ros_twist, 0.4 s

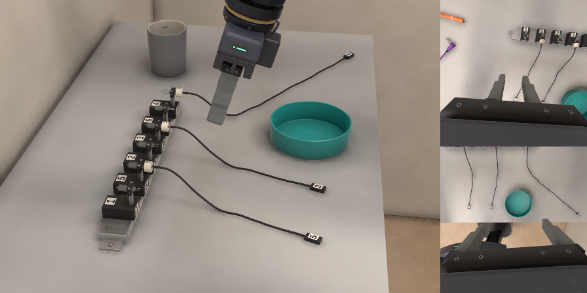R 416 -304 323, 0 0 -100, 0 -100 0, 110. L 527 -43 218, 28 3 -96, -5 -100 -5, 32. Camera 471 774 671, 6 -85 -53, -100 -7 0

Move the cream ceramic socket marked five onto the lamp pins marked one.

right_twist: {linear: {x: 0.000, y: -0.001, z: 0.000}, angular: {x: 0.00, y: 0.00, z: 0.00}}
right_gripper: {position: 0.110}
left_twist: {linear: {x: 0.107, y: -0.152, z: -0.130}, angular: {x: 0.04, y: -0.37, z: -0.07}}
left_gripper: {position: 0.032}
